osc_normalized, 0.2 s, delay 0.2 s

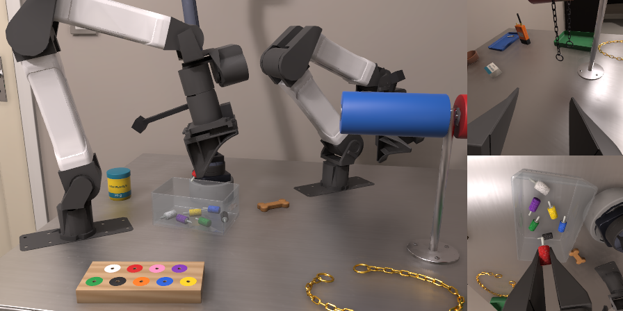R 113 -73 108, 13 22 -97, -91 42 -3, 14. L 233 383 149, 91 3 -41, -14 -92 -38, 75. Camera 891 -370 379, -87 41 -28, 43 90 0

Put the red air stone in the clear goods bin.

[0.000, 0.000, 0.000, -0.001, 0.001, 0.004, 0.90, 0.000, 0.000, 0.000, 0.000, 0.000, 0.000, -1.00]
